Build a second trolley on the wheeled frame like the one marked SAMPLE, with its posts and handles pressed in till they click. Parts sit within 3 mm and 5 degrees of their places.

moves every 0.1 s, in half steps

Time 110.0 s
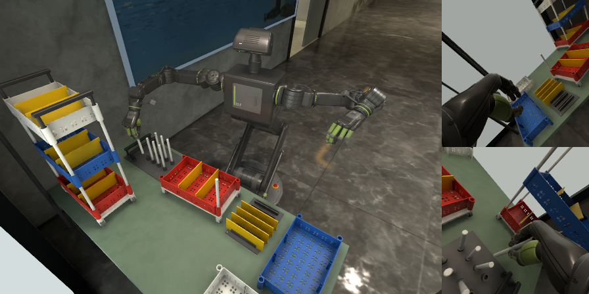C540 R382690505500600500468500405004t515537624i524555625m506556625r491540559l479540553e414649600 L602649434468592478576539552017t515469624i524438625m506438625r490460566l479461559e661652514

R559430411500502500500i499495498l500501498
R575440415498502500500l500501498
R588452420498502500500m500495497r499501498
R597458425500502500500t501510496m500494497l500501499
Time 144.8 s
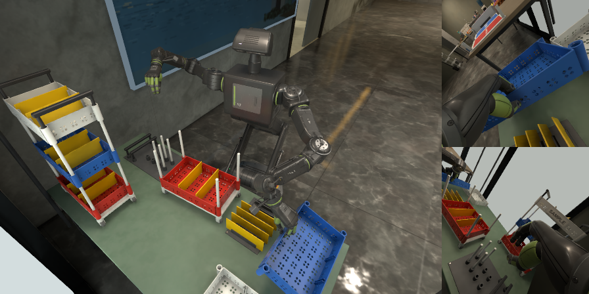C540 R408649548497592461493461408025t515527624i524567625m506567625r490541566l479540559e449652639 L552712376502600498422503563000t515458623i524447625m507447625r490458556l478458551e593664438

L481408506494520499500e509464493
L465404510494528497500e501466494
L451408515492530497500e493462493
L440412521492530497500
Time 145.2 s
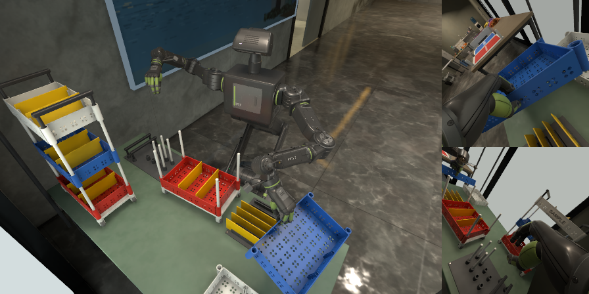C540 R409649548497592461493461408025t515527624i524567625m506567625r490541566l479540559e449652639 L545693377502600493435507575000t515458623i524447625m506447625r490457556l478458551e594656437

L437418527492532497500
L433422533490532499500
L434426541490532499500
R502498500 L433432548492532499500
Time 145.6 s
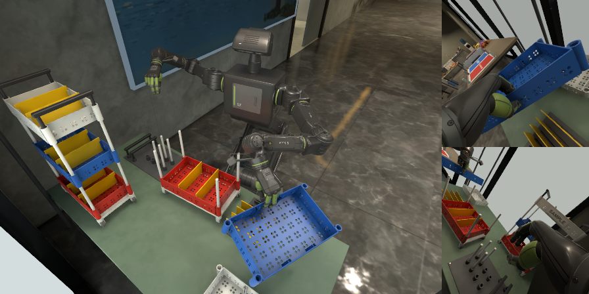C540 R408649548497592461493461408025t515527624i524567625m506567625r490541566l479540559e449652639 L530676384501599486454513588000t515458623i524447625m506447625r490457556l478458551e589650436

L431438554492530497500e472470497
L432444560490530497500e470470497
L435448565490532499500e470478499
L435454571492532499500t509453465m497526480e474468501
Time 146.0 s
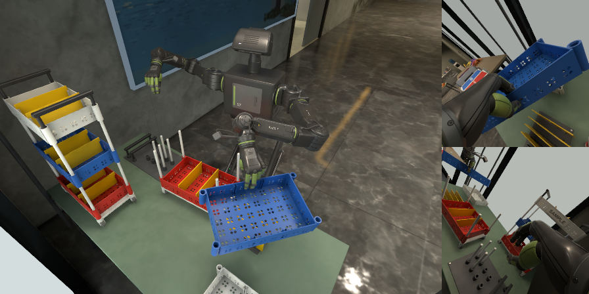C540 R408649548497592461493461408025t515527624i524567625m506567625r490541566l479540559e449652639 L515664396499598480476519595000t515458623i524447625m506447625r490457556l478458551e583644435

L438460575492532499500e474450503
L440462579492532499500e481434506
L445470586492532499500e483428510
L449476588492530499500e477436513
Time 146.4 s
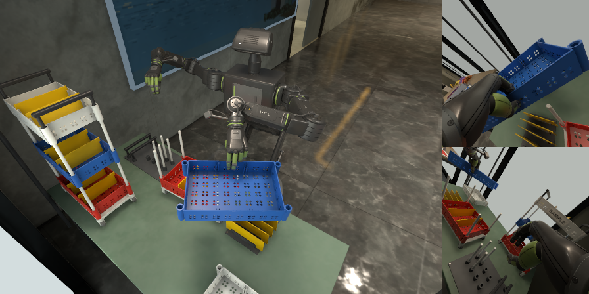C540 R408649548497592461493461408025t515527624i524567625m506567625r490541566l479540559e449652639 L502657413495597475499525597000t515458623i524447625m506447625r490457556l478458551e578632437

L452480592492532499500e471444515
L454484594492532499500e467454516
L458490597490532499500e463468514
L462494599490532499500e461478512
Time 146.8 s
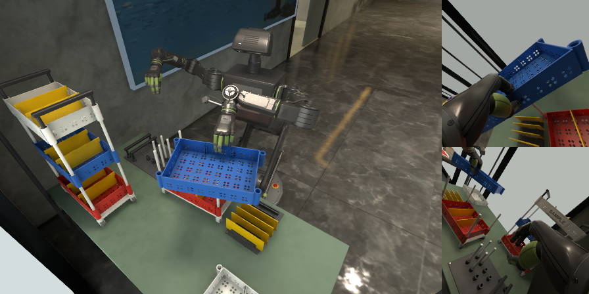C540 R408649549497592461493461408025t515527624i524567625m506567625r490541566l479540559e449652639 L491654433490595471522531593000t515458623i524447625m506447625r490457556l478458551e572622440

L464498598492532499500e460464520
L469502600492530499500e456462523
L473506602494524499500e447460530
L475510601496516500500e438452541
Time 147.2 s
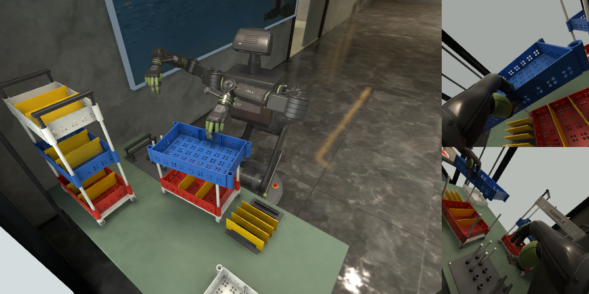C540 R408649549497592461493461408025t515527624i524567625m506567625r490541566l479540559e449652639 L483655455485594468541535584000t515458623i524447625m506447625r490457556l478458551e562615444

L478512595t509454466m497527480e435444551
L485514584498502500500e438446557
L492522555e457462545
L497528526e473486525
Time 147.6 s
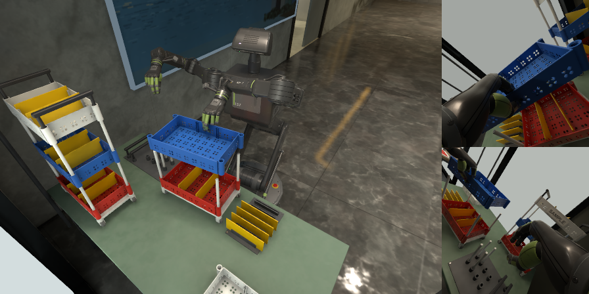C540 R408649549497592461493461408025t515527624i524567625m506567625r490541566l479540559e449652639 L479659472484593467544536582000t515458623i524447625m506447625r490457556l478458551e550604455

L501518508e485500510
L502506500e492502503
Le496500502
hold
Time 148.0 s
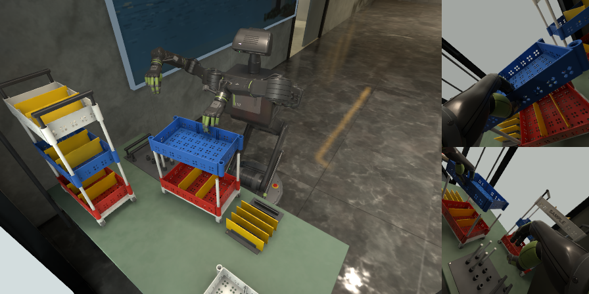C540 R409649548497592461493461408025t515527624i524567625m506567625r490541566l479540559e449652639 L479661474484593468544536582000t515458623i524447625m506447625r490457556l478458551e548604456

hold
hold
L500510498498506500500
L502520500498512500500
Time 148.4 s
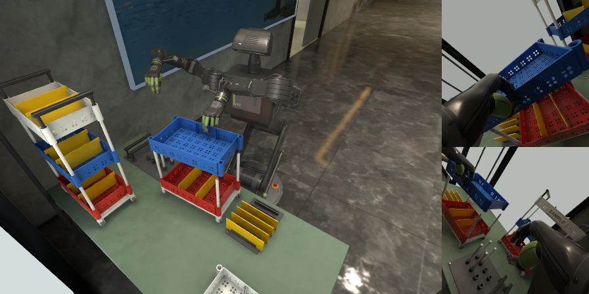C540 R408649549497592461493461408025t515527624i524567625m506567625r490541566l479540559e449652639 L479662474483593468545536581000t515458623i524447625m506447625r490457556l478458551e548605455

L502520500500512500500
L502514500
L502514500t508454467i492530482m497527479
L502516500
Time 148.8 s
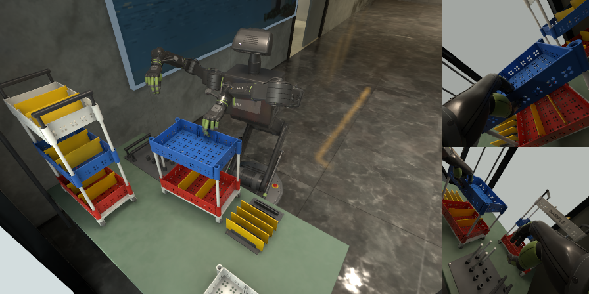C540 R409649549497592461493461408025t515527624i524567625m506567625r490541566l479540559e449652639 L479667474482593469550536579000t515458623i524447625m506447625r490457556l478458551e549607454

L502516498
L502516496
L500516498498502502500
L500516498
